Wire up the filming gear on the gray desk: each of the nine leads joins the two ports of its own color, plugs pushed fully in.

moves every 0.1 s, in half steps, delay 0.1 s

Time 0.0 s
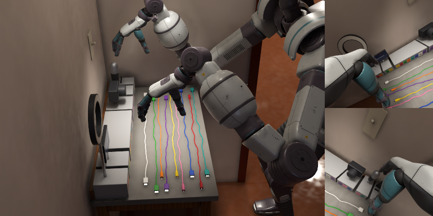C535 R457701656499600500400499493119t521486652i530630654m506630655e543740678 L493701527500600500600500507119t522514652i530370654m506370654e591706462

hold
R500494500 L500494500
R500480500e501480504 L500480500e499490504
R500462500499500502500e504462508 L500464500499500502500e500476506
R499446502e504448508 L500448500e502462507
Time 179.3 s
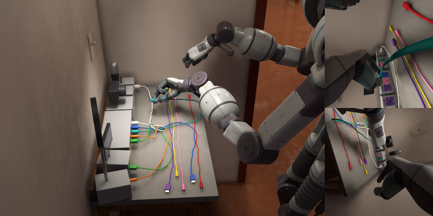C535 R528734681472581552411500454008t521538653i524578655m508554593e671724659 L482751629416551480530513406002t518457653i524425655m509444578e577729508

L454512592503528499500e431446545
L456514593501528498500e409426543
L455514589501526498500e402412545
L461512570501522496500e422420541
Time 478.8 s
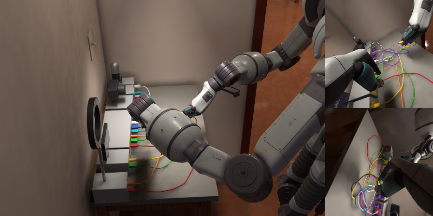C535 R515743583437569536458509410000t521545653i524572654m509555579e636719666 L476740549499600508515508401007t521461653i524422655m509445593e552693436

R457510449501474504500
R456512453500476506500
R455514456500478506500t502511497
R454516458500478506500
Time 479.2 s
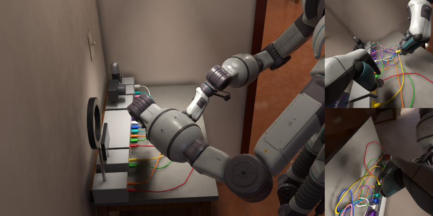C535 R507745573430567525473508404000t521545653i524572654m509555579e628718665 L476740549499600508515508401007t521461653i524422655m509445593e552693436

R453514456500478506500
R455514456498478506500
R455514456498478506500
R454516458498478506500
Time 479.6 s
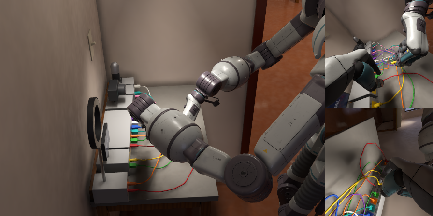C535 R497748563424563514488508401000t521546653i524573654m509555579e617715663 L476740549499600508515508401007t521461653i524422655m509445593e552693436

R454514458498478506500
R460512462498482506500
R468510469498484506500
R477508478499488504500
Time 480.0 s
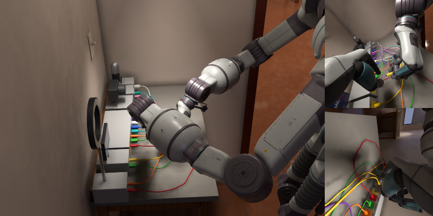C535 R487751554420560502503507400000t521546653i524573654m509555579e605711661 L476740549499600508515508401007t521461653i524422655m509445593e552693436

R483504486499492502500
hold
hold
hold
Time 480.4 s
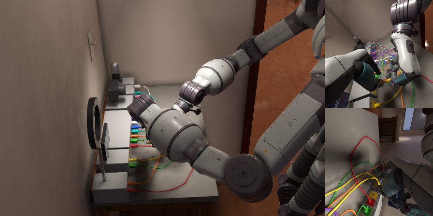C535 R484752550419558497509507401000t521546653i524573654m509555579e600708660 L476740549499600508515508401007t521461653i524422655m509445593e552693436

hold
Rt503511496i501492498
hold
hold
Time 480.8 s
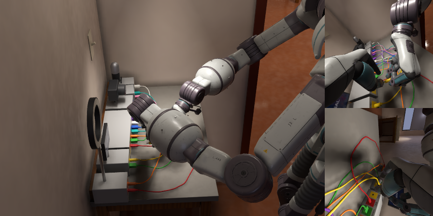C535 R484752550419558497509507401000t521546653i524573654m509555579e600708660 L476740549499600508515508401007t521461653i524422655m509445593e552693436

hold
hold
hold
hold
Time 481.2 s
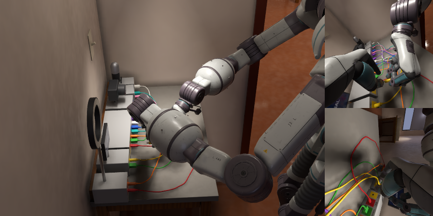C535 R484752550419558497509507401000t522546652i524574655m509555579e600708660 L476740549499600508515508401007t521461653i524422655m509445593e552693436

hold
hold
hold
hold
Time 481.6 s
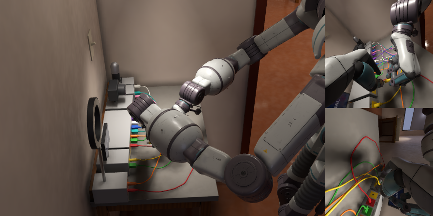C535 R484752550419558497509507401000t522546652i524574655m509555579e600708660 L476740549499600508515508401007t521461653i524422655m509445593e552693436

hold
R494504498502498501500 L511494466497494510500
R490508499501498503500 L520488431497488518500
R484510499503496505500 L524484415495486522500
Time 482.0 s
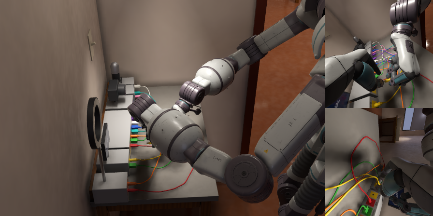C535 R483753550419558497509507401000t522546652i524574655m509555579e599707660 L477740547497600507517507402007t521461653i524422655m509445593e554693433

R482514498505496504500 L525486420496488520500
R477516499507496504500 L519488433495490517500
R477520501505494506500 L514492443496492513500
R475520500505494506500 L509494457497492510500
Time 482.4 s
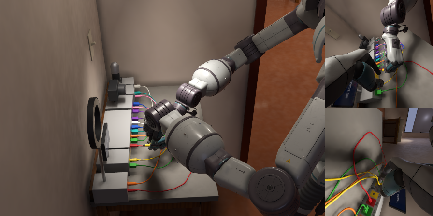C535 R479755550417556496512511401000t522546652i524574655m509555579e596706659 L481736530481598503524507403007t521461653i524422655m509445593e565688416

R474516502505496506500 L508494467498494508500
R479514500505496504500 L506496481
R481512500503496503500 L502498492499498502500
R479508500
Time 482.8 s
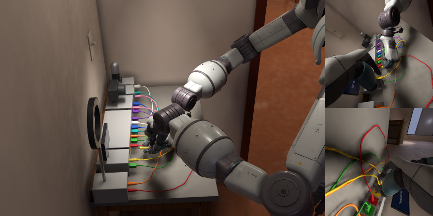C535 R474759550415553495515515402000t522546652i524574655m509555579e591703658 L483735522476597500528507404007t521461653i524422655m509445593e571684409

R484510499 L500502500
R483506501
R484504499
R488506498
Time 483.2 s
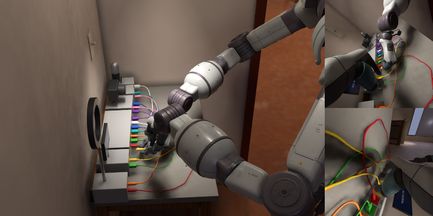C535 R470761550415552494516515402000t522546652i524574655m509555579e588701657 L483735522475597500529507404007t521461653i524422655m509445593e571684409

R492504498 L500500500
R496502501
hold
Rt502509497i502490497
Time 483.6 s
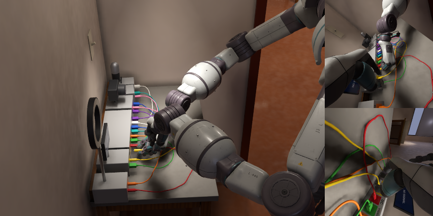C535 R468761549415552494516515402000t522546652i524574655m509555579e586700656 L483735522475597500529507404007t521461653i524422655m509445593e571684409

hold
hold
R496500499
R494500498
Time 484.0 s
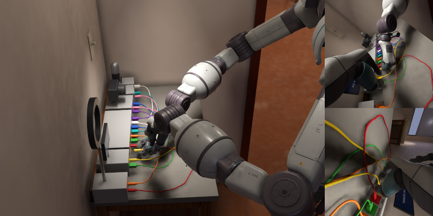C535 R468761549415552494516515402000t522546652i525573655m509555579e586700656 L483735522475597500529507404007t521461653i524422655m509445593e571684409

R492500498
hold
R498500499
hold
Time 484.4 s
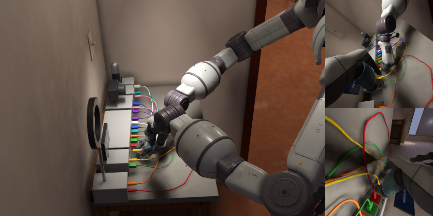C535 R467762549415552494516515402000t522546652i525573655m509555579e585700655 L483735522475597500529507404007t521461653i524422655m509445593e571684409

hold
R499500497
R497502497
R494502498
R494500500
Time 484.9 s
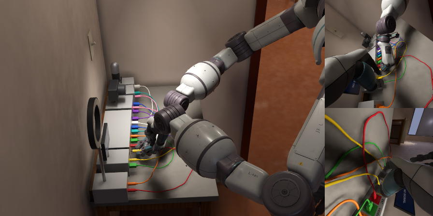C535 R466762549415552494516515402000t522546652i525573655m509555579e584700655 L483735522475597500529507404007t521461653i524422655m509445593e571684409

R494500500
R494500500e499504496
hold
hold
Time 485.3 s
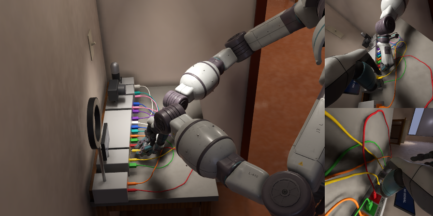C535 R466762549415552494516515402000t523546652i525573655m509555579e584700654 L483735522475597500529507404007t521461653i524422655m509445593e571684409

hold
hold
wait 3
R496500499
R494500498t501515495i502485495
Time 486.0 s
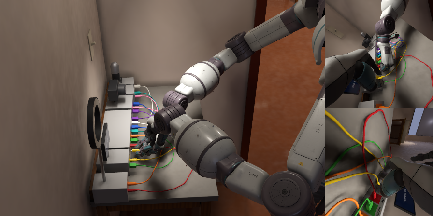C535 R466762549415552494516515402000t523546652i525573655m509555579e584700654 L483735522475597500529507404007t521461653i524422655m509445593e571684409

Rt501517494i502483494
R492500500i502482494
R490500499t502517494
R490500499
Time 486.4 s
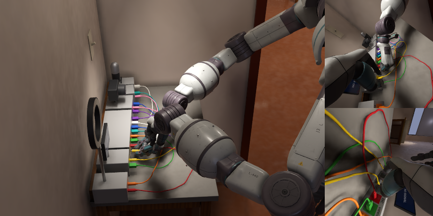C535 R465762549415552494516515402000t523547652i524573655m509555579e584700654 L483735522475597500529507404007t521461653i524422655m509445593e571684409

hold
hold
R490500499t502520493i504479492
R490498499t502524491i505476490
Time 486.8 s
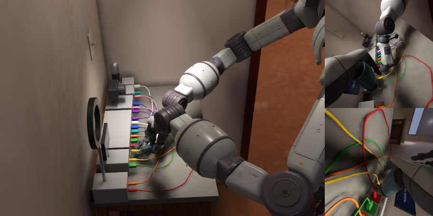C535 R465762549415552494516515402000t523547652i524573655m509555579e583700654 L483735522475597500529507404007t521461653i524422655m509445593e571684409

R488498498t502525490i505475489
R488498498
hold
R489502496
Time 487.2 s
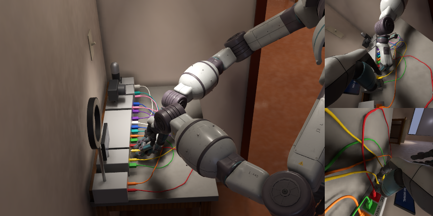C535 R464761549415552495515515402000t524548652i533572655m509555579e583699654 L483735522475597500529507404007t521461653i524422655m509445593e571684409

hold
Rt502523491i496475489
hold
R494502494t504524490i491476488
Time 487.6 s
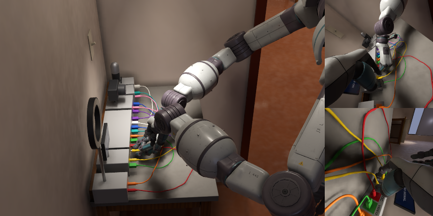C535 R464761550415552495515515402000t522548652i541566653m509555579e583699654 L483735522475597500529507404007t521461653i524422655m509445593e571684409

Rt508524491
hold
Rt507522491i495481491
Rt505519492i498485493
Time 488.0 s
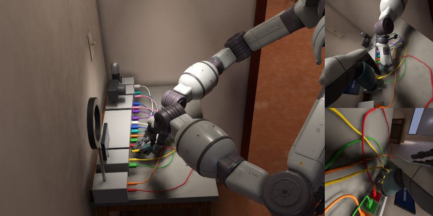C535 R463761548415552494516515402000t518554650i529563651m509555579e582699653 L483735522475597500529507404007t521461653i524422655m509445593e571684408

hold
Rt505494503i497510503m500499514
Rt504497503i496506503
Ri497505503
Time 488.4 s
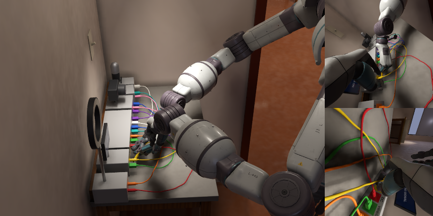C535 R463761549415552494516515402000t518552651i527567653m509554587e582699653 L483735522475597500529507404007t521461653i524422655m509445593e571684408

Rt502501501i499499501
Rt501503500i500496500
Ri501494500
Rt501504500i501494499
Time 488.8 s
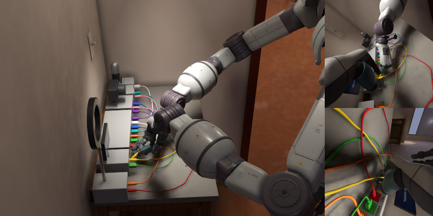C535 R463761549415552494516515402000t521551653i524569656m509554592e582699653 L483735522475597500529507404007t521461653i524422655m509445593e571684408

Ri501493498
Rt501506498i501492498
Rt502516494i503482494m500500497
Rt503526489i505472488m500499496
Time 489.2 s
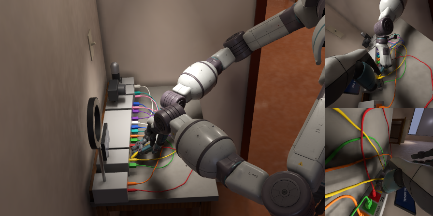C535 R463761549415552494516515402000t521552654i525567656m509554592e582699653 L483735522475597500529507404007t521461653i524422655m509445593e571684409

Rt504529487i506470486m500500496
Rm500500496
Rm500500496
Rt505528488m500500496
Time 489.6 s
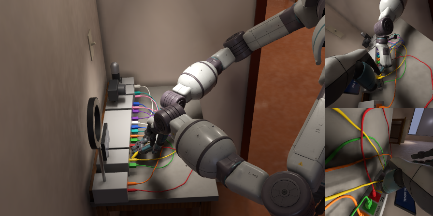C535 R463761549415552494516515402000t520553653i525565655m509554587e582699653 L483735522475597500529507404007t521461653i524422655m509445593e571684409

Rm500500496
Rm500500496
Rm500500496
Rm500501497
